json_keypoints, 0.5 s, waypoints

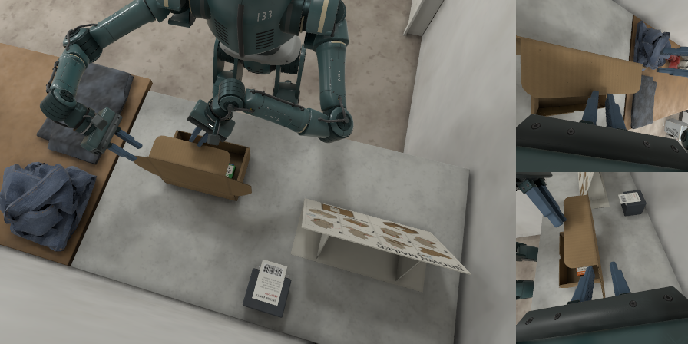R 533 -208 1084, 11 66 -74, 99 -3 13, 29. L 455 -56 1065, 28 -48 -83, -19 -87 45, 14. Base. Camera 808 218 1951, -32 -9 -94, -23 97 -2
{"right": {"points": [519.3, -286.9, 1173.1, 508.3, -206.9, 1081.1, 556.9, -208.1, 1087.3]}, "left": {"points": [421.2, 2.4, 1164.4, 451.3, -70.6, 1072.4, 457.9, -40.6, 1057.1]}, "base": [0.0, 0.0, 0.000]}

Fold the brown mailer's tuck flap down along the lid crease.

{"right": {"points": [513.3, -237.4, 1167.4, 503.1, -157.3, 1075.3, 551.6, -158.9, 1081.6]}, "left": {"points": [409.4, 2.8, 1106.5, 449.1, -70.6, 1018.6, 457.5, -40.6, 1004.0]}, "base": [-0.1, 0.0, 0.000]}
